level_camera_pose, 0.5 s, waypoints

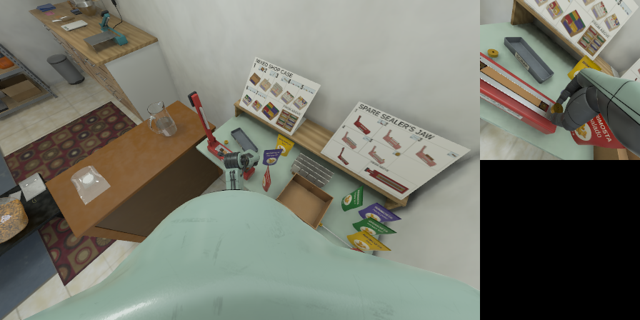R 41 791 437, 0 100 0, 65 0 76, 12, tips 20 33 149, 21 74 150, 8 54 76, -13 51 67. Camera 1644, 0 86 51, 100 0 0
R510698359500600500565500576012t500500500i500500500m500500500r500500500

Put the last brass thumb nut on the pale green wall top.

R501696380500600500515500599000t501511497i501489497r500499500
